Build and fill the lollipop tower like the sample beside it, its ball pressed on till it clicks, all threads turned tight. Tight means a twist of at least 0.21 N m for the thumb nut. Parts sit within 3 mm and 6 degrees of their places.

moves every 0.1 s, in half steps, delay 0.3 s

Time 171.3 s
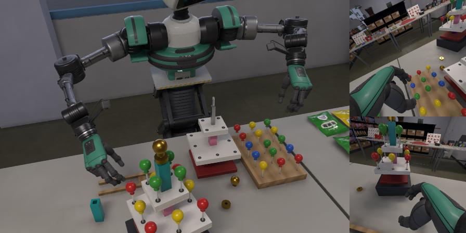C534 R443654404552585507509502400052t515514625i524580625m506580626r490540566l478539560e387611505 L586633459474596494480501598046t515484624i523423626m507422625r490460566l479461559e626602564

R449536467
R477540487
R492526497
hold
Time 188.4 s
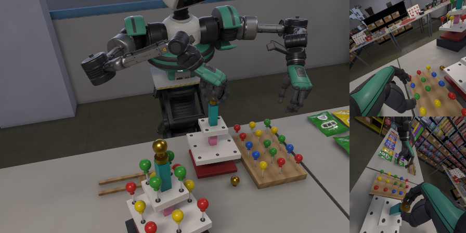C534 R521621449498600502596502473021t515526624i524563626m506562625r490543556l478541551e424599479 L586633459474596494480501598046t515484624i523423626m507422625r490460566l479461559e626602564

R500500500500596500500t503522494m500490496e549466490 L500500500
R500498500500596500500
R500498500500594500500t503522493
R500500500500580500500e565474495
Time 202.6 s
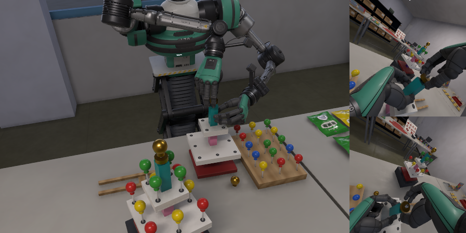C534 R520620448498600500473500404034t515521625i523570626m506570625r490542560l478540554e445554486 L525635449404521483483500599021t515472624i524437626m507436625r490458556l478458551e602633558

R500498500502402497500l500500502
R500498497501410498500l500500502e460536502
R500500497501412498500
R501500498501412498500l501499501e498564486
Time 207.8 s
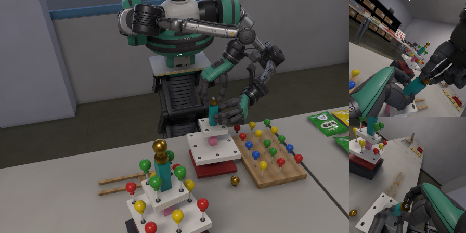C534 R520619449498600499402498482021t514527624i523563625m506563624r490543558l478541552e470563487 L525635449404521483483500599021t515472624i524437626m506436625r490457556l478458551e602633558

R498500499501434498500t500498500i500503500m500503500
R500500500503406500500t500498500i500503500m500503500e431464494
R502500501503390500500t500497500i500504500m500503500
R499500502501386498500e404474495
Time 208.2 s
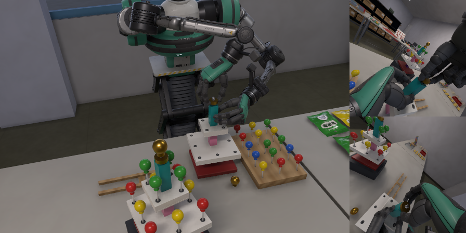C534 R520620448498600499405498470026t515524625i523565625m506565624r490543558l478541553e468561487 L525634449404521483483500599021t514472624i523437626m506436625r490457556l478458551e602633558

R500498500501386498500t500499500i500502500m500502501r500499501l501500501
R502500501500386500500t501501500i500502500m500502501r500500502l500500502e395500501
R500500503501386498500r500500502l501498503
R499500502501386498500t500502500m500501500r500500502l501498503e403524507
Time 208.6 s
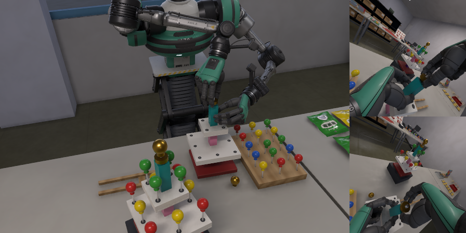C534 R520620448498600500444499417032t514521625i523568625m506568624r490543558l478541553e450555486 L525634449404521483483500599021t514472624i523437626m506436625r490457556l478458551e602633558

R500500500501392498500t500501500r500497504l500500503
R500500500500402497500r500498504l500500503
R500500497500410497500
R500500497501412498500r500500502
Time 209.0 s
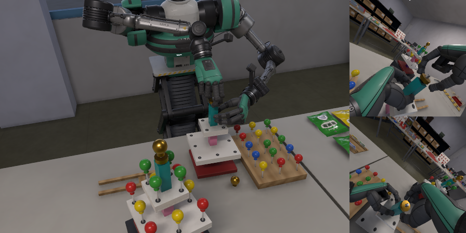C534 R520621448498600501537502407034t515522625i523571625m506570625r490542561l479539556e429557486 L525634449404521483483500599021t514472624i523437626m506436625r490457556l478458551e602633558

R501500498503412500500l501500501
R501500498503412500500r500500501e518576481
R501500498501406498500
R498502499501398498500
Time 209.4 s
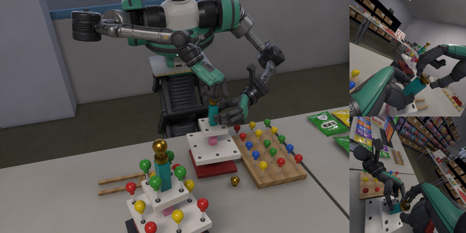C534 R520621449498600500585502447034t515522625i523571625m506571625r490540565l478539559e420566486 L525634449404521483483500599021t514472624i523437626m506436625r490457556l478458551e602633558

R500498500501390498500
R502500501500390500500e606510485
R503500502500410500500
R502498501500436500500
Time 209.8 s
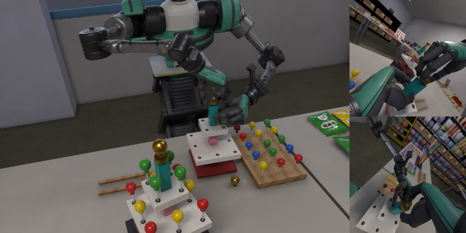C534 R520621449498600501597501524034t515522625i523571625m506571625r490540566l479540559e427579482 L525634449404521483483500599021t514472624i523437626m506436625r490457556l478458551e602633558

R499500502499466502500
hold
hold
R500500500
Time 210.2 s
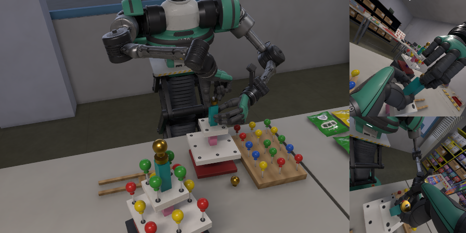C534 R520620449500600502561499579034t515522625i523571625m506571625r490540566l479540559e447581480 L525634449404521483483500599021t514472624i523437626m506436625r490457556l478458551e602633558

Rt500504500i500498500m500498500
Rt500506500i500496500m500495500
R500500500t500506500i500496500
Ri500496500m500496500
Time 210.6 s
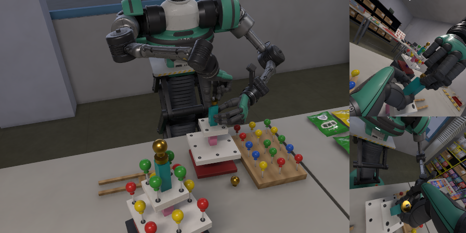C534 R520620449499600501557500582034t515522625i523571625m506571625r490540566l479540559e449581480 L525634449404521483483500599021t514472624i523437626m506436625r490457556l478458551e602633558

R500500500500504500500t501515496i500494499m500495498r500500499l500500499
R500500500500516500500t503531488i499487496m499487494r500500497l500500497
R500500500500532500500t504537483i498484494m499484492
R502500501500562500500t504533486i498486495m499485494r500500497l501500497e430496501
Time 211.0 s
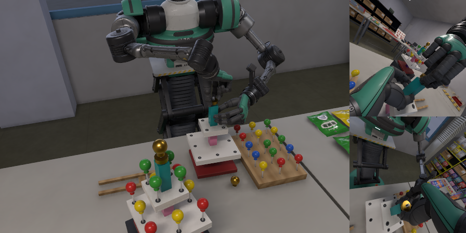C534 R520620449499600501558500582024t515527625i523566625m506566625r490540566l479540559e449581480 L525634449404521483483500599021t514472624i523437626m506436625r490457556l478458551e602633558

R502498501500590500500t504531487i498485495r500500497
R499498502500604500500t504528489i498486495m500487495l501500498
R500500500501606498500t503524491i498489497m500489496r500500497l500500498e411474522
R500498500500600497500t502518495i498492498m500492498l500500498
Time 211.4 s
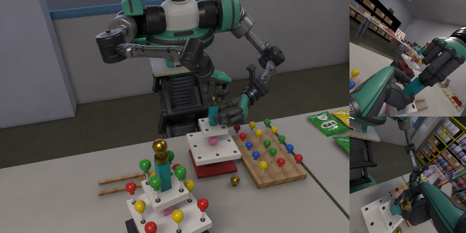C534 R520621449498600501583501556020t515530624i524565625m506565624r490540562l479540556e440581480 L525634449404521483483500599021t514472624i523437626m506436625r490457556l478458551e602633558

R500498500498594499500t502513497i498494499m500495499r500501497l500500498
R501500498500592500500t501509498i499495499m500496499l500501498
R501500498501592498500t501507498i499497499m500497499
R500500497500596500500t500505498m500498499r499502499l500501499e514470498
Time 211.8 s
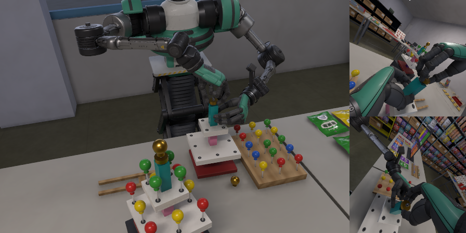C534 R520621449498600501599502483021t515530624i524566625m506565625r490540559l479540553e422575484 L525634449404521483483500599021t514472624i523437626m506436625r490457556l478458551e602633558

R500500497500602500500i499498499r499502500l500501501
R500500497500606500500t501509498i499495499m500496499r500501501l500500501
R500498497500606500500t502518495i499491498m500493497r500500502
R500498497500606500500t503530489i498486496m500488495r500500501e593480489
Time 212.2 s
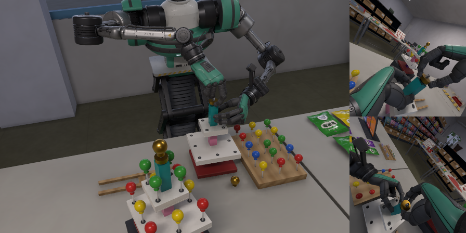C534 R520621449498600501563502423023t515528624i524566625m506566625r490542557l478541552e421567485 L525634449404521483483500599020t514472624i523437626m506436625r490457556l478458551e602633558

R501498498499606502500t504536485i498483494m499486494r500501499e598476496
R500498497499606502500t504533487i498485495m499488495l500501499e604484501
R500498497500608500500t505529489i498487496m500491496r500501498
R500500497502608501500t505524492i498491497m501494497l500501499e595500512
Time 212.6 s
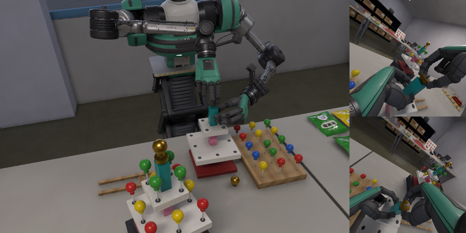C534 R520621449499600501489500401020t514528624i523565625m506563624r490542558l478541553e436563483 L525634449404521483483500599020t514472624i523437626m506436625r490457556l478458551e602633558

R500500497502606501500t505518495i499494498m500497499e598488522
R500498497502596501500t505514497i499496499m500498500r500500499e582498522
R498498496500574500500t505511498i499497499m500499500l501500499
R497498498500548500500t505509498i499498499m500500499
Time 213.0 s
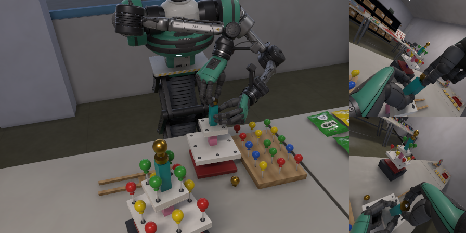C534 R520620449499600500422499438020t513528624i523564625m506563624r490543557l478542552e457562484 L525634449404521483483500599020t514472624i523437626m506436625r490457556l478458551e602633558

R497498498501524498500t505507499i500499500r500500501l501499501
Rt504507499m500501500r500499502l500499502
Rt504511497i500498499m500499500r500499503l500499502
Rt504515496i500496499m500496499r500500501
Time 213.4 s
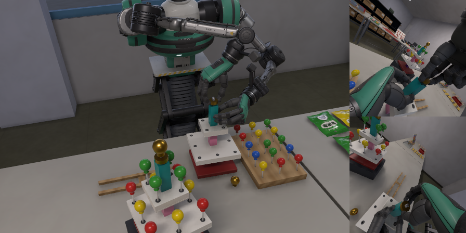C534 R520620449498600499402498479022t513527625i523565625m506564625r490543556l478542551e469563487 L525634449404520483483500599021t514472624i523437626m506436625r490457556l478458551e602633558

Rt502508498i500498499m500498499
Rt500500501i500500501m500501500r500500499l500500499
R497500498503490500500t500498500i500501500m500502500r500500499
R498500499503464500500t500498500i500502500m500503500e476480499
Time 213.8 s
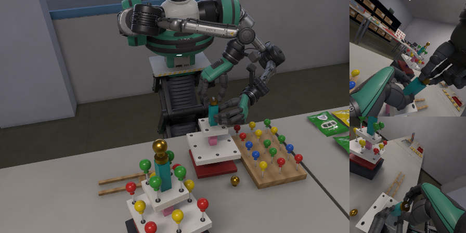C534 R520620449498600499402498482022t514527625i523565625m506564624r490542558l478541553e470563487 L525634449404521483483500599021t514472624i523437626m506436625r490457556l478458551e602633558

R500502500501432498500t501499499i500503500m500503500
R500500500501406498500t500498500i500504500m500503500e431462494
R500500500500392500500t500497500i500504501m500504501r500500502l500500502
R499500502500386500500t501498500r500499504l500500503e404474495
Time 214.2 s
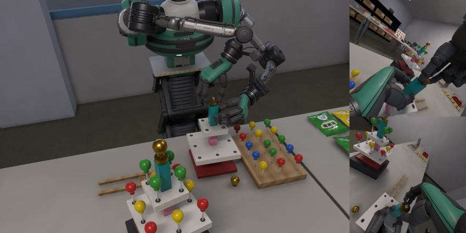C534 R520620448498600500407498464028t514523625i523566625m506566624r490542557l478541552e468562487 L525634449404521483483500599021t514472624i523437626m506436625r490457556l478458551e602633558

R500500503503386500500t501500499i500502500l501499503
R502498501501386498500m500501500l501498503e395500501
R500500500501386498500t500501500r500500502l501498503
R499500502500386500500e403526507
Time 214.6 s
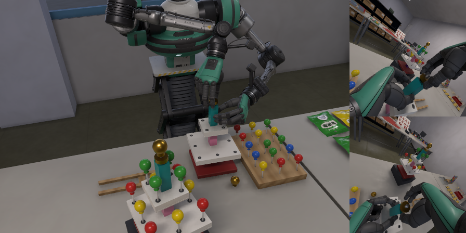C534 R520620448498600500462499407034t515521625i523570626m506570625r490541560l478541554e450555486 L525634449404521483483500599021t514472624i523437626m506436625r490457556l478458551e602633558

R500500500501390498500r500500502l500500502
R500500500501402498500r500500502
R500498497500410497500l500500501e463534501
R501500498501412498500r500500502l500500501
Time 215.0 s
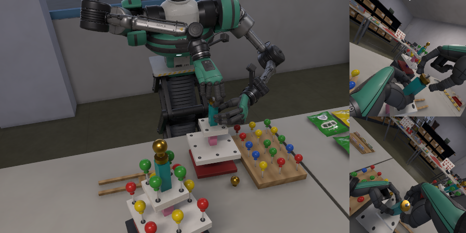C534 R520621449497600501546502411034t515522625i523571625m506571625r490541563l479538558e429557486 L525635449404521483483500599021t514472624i523437626m506436625r490457556l478458551e602633558

R502498497502414497500r500499501e498564486
R500500497501410498500r500499501e517592478
R497500498501402498500e541596477
R498502499501394498500
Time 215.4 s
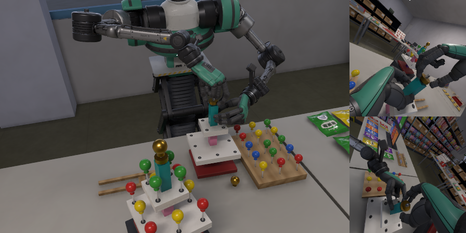C534 R520621449498600500592502461034t515522625i523571625m506571625r490541565l478539559e420565486 L525634449404521483483500599021t514472624i523437626m506436625r490457556l478458551e602633558

R500502500500388500500
R503500502500390500500
R503500502500412500500e599488492
R502500501499438502500
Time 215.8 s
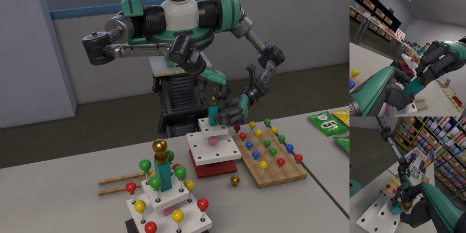C534 R520621449499600501593501536034t515522625i523571625m506571625r490540566l478539559e428582482 L525634449404521483483500599021t514472624i523437626m506436625r490457556l478458551e602633558

R499498502499468502500
hold
hold
hold
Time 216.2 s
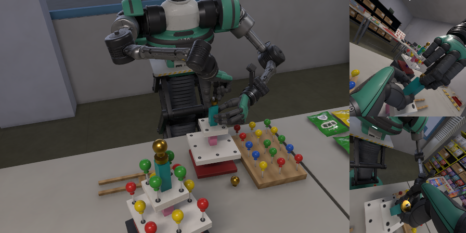C534 R520620449499600501558499581034t515522625i523571625m506571625r490540566l478539559e447582480 L525634449404521483483500599021t514472624i523437626m506436625r490457556l478458551e602633558

Rt500504500i500497500m500497500
R500500500499502502500t500506500i500495500m500495500
R500500500t500506500
R500500500500504500500t500502499i501500500m501500500
R500500500500514500500t501516495i499494498m500494497r500500499l501501499
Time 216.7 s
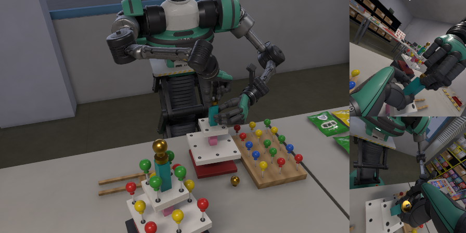C534 R520620449499600501557500582032t515523625i523570625m506570625r490540566l478539559e449582480 L525634449404521483483500599021t514472624i523437626m506436625r490457556l478458551e602633558

R500500500500532500500t504532487i498486495m499486494r500500497l501501498
R500498500500564500500t506545476i497478492m499478490l501500497e428500501
R500498500500592500500t508550469i497475489m499475487r500500497l500500497
R501498498498602499500t506545475i497477491m498476489r500500497e402486514
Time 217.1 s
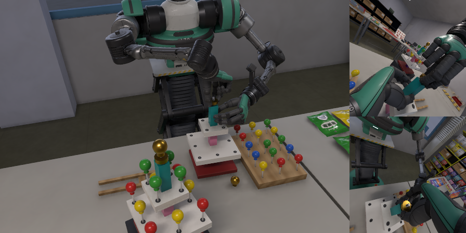C534 R520621449498600501562501579024t515528624i524566625m507567625r490540566l479539559e447582480 L525634449404521483483500599021t514472624i523437626m506436625r490457556l478458551e602633558

R501498498498604499500i495479491l501501498
R503498500500600497500t504538480i494482493m504482492r499500497l501501498
R504498498500596497500t502531486i495484495m506490495l500501498
R504498498500592500500t500523491i497487497m505492497r500501497l500500498e480450512
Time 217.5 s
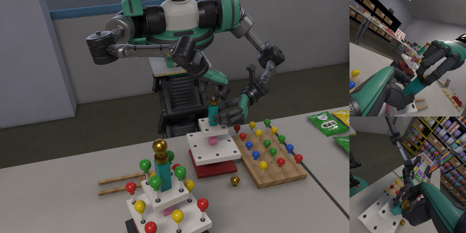C534 R520621449497600501596502530017t516532623i527563624m501564624r491540562l479539555e429581481 L525634449404521483483500599020t514472624i523437626m506436625r490457556l478458551e602633558

R503498500500592500500t499516495i497491497m503495498r500501497l500500498
R504500498500594500500t499507498i497495498m502498499l500501498
R502500497499600502500t500504499i497496499m502499500r500501498
R500500497499606502500t502503499i498497499m501500500r500502499e562464490
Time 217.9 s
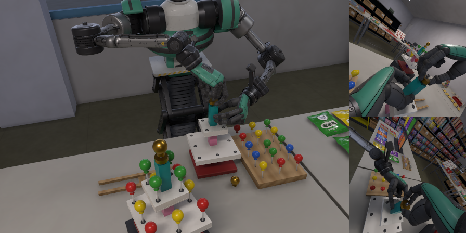C534 R520621449498600501591502458018t515532623i525566625m504564624r490540558l479540553e419573485 L525634449404521483483500599021t514472624i523437626m506436625r490457556l478458551e602633558

R501500498499608502500t504508498i499494498m500498499r500502500
R501500498499608502500t505515496i499491498m500495498l500500501
R501498498500606503500t506525492i498488497m499491497e600486493
R501498498500606503500t508533486i498484495m499488495
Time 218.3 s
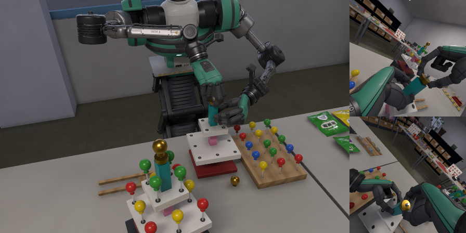C534 R520621449499600501539501408022t512529624i523566625m507565625r490542556l478541551e426566484 L525634449404521483483500599021t514472624i523437626m506436625r490457556l478458551e602633558

R500498497500608503500t508531488i498485495m499490496
R500500497500608503500t508526490i498488496m500493497l500500499e601490514
R500500497502608504500t508521493i498491497m500496498e604474527
R500498497500596503500t508516495i498493498m500498499r499500499
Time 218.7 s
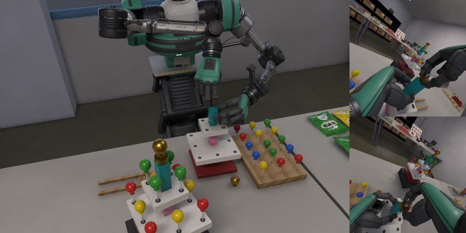C534 R520621449500600501461500408019t511530624i523565625m506562624r490543556l478541552e446563483 L525634449404521483483500599021t514472624i523437626m506436625r490457556l478458551e602632558

R498498496500574503500t508512497i499495499m501500500
R497498495500550503500t508510498i499496499e540510511
Rt508512497i499494498m500499500
R497498498500506500500t508514496
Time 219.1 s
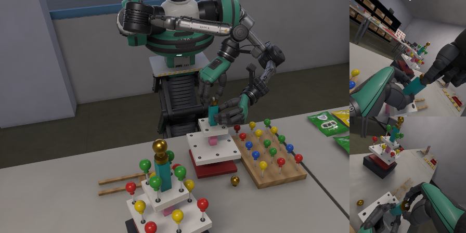C534 R520620449499600500408499460020t511530624i523565625m506563624r490543556l478541551e465562486 L525634449404520483483500599020t514472624i523437626m506436625r490457556l478458551e602633558

hold
Rt507519494i499492497m500496498
R497498495502502501500t504511497i500495499m500498499
Rt500501500i500499500m500500501
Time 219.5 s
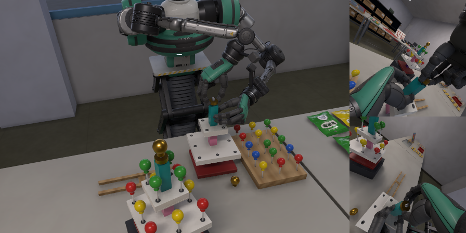C534 R520620449499600500402499481021t513528624i523565625m506564624r489543556l478541551e470563487 L525634449404521483483500599020t514472624i523437626m506436625r490457556l478458551e602632558

R495498496502490501500t500499500i500501500m500501500
R497498498500464503500t501499500i500502500m500502500
R498498499500434500500t501499500i500503500m500503500e455470495
R498500499500406500500t501499500i500503500m500503500
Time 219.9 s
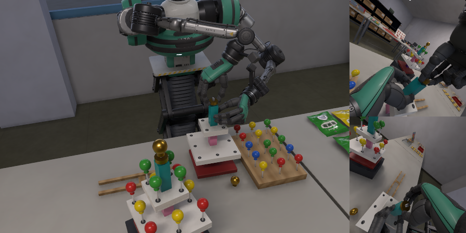C534 R520620449499600500402499482022t513528624i523565625m506564624r489543556l478541551e470563487 L525634449404521483483500599020t514472624i523437626m506436625r490457556l478458551e602632558

R497500500500392500500t500498500m500503500e414468493
R499498502502386501500t500499499
R500498500502384501500e400482500
R500498500500386500500m500502500r500499504l501499503
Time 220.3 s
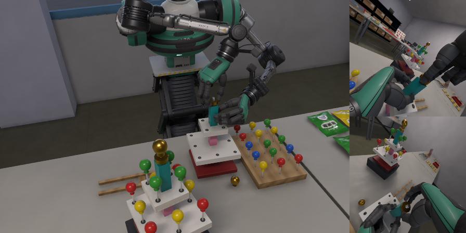C534 R520620448499600500420499440029t514524624i523568625m506567625r489543556l478541551e460558486 L525635449404520483483500599021t514472624i523437626m506436625r490457556l478458551e602633558

R499498502500386500500t501500501i500501501
R499500502500384500500i501501501m500501501e401528506
R500500500501390498500i501501500r501498504l501499505
R501498498501402498500m500501501
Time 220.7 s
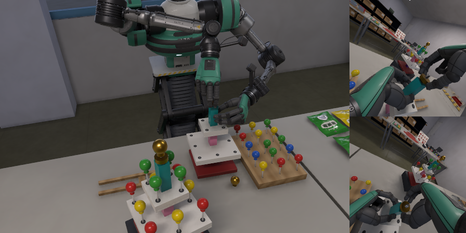C534 R520621448498600501493500400031t514523624i523569625m506569625r490542557l478541551e439554486 L525634449404521483483500599020t514472624i523437626m506436625r490457556l478458551e602632558

R500500497500410497500m500501500r500498504l500500503
R500500497500412497500r500500502l500500502
R500500497501412498500r500500502
R500500497500410500500r500500502e518582481
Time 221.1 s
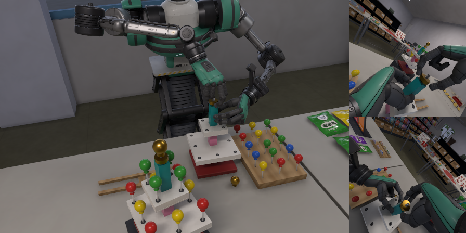C534 R520621449498600501562502421032t514523625i524570625m506570625r490541562l479540556e422561486 L525634449404521483483500599020t514472624i523437626m506436625r490457556l478458551e602632558

R500500497500402500500r500500502e544596476
R498502499502394501500
R500502500503388500500
R500502503501390498500
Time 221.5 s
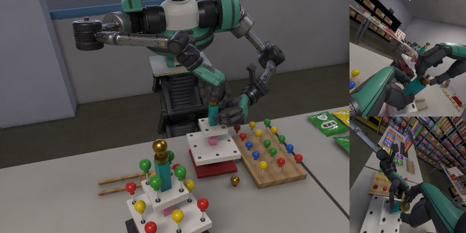C534 R520621449498600500599502486033t514523625i524571625m506571625r490540565l479539559e421574484 L525634449404521483483500599020t514472624i523437626m506436625r490457556l478458551e602632558

R502500504500412500500e592488494
R502500501499438502500
R500498500499468502500
hold
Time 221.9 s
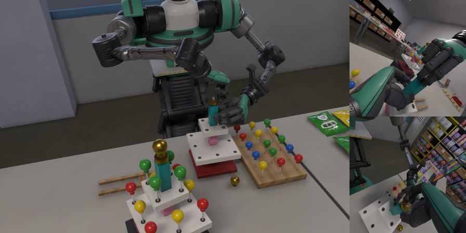C534 R520621449499600501584500554033t514523625i524571625m506571625r490540566l479539559e439584480 L525634449404521483483500599020t514472624i523437626m506436625r490457556l478458551e602632558

hold
hold
Rt501505500i500498501m500496500
Rt501506500i500496501m500495500
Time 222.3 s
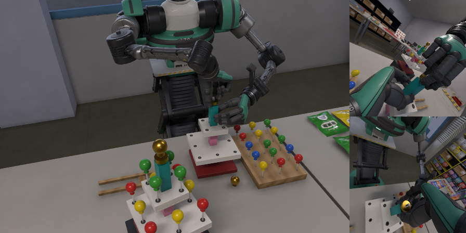C534 R520620449500600501557500582033t514523625i524571625m506571625r490540566l479539559e449582480 L525634449404521483483500599020t514472624i523437626m506436625r490457556l478458551e602632558

R500500500500502500500i500495500m500495500
R500500500500504500500t501507498i499496499m500497499r500500499
R499500502502516501500t502518494i499492497m500492497r500500497l500500498
R499500502500532500500t502525491i498489496m500489495
